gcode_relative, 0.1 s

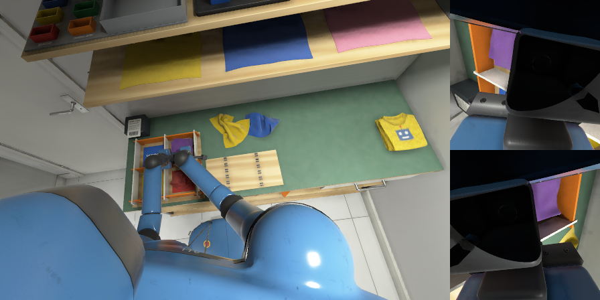R 544 107 35, 47 10 -88, 88 0 47, 11. L 544 193 35, 47 -10 -88, -88 0 -47, 16. Base. Camera 111 -157 1044, 39 6 -92, -10 -99 -11

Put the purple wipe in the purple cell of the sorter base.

T1 G91 G1 X0.0 Y0.0 Z0.0 A0.0 B0.0 C0.0 S21.0
T2 G91 G1 X0.0 Y0.0 Z0.0 A0.0 B0.0 C0.0 S21.4
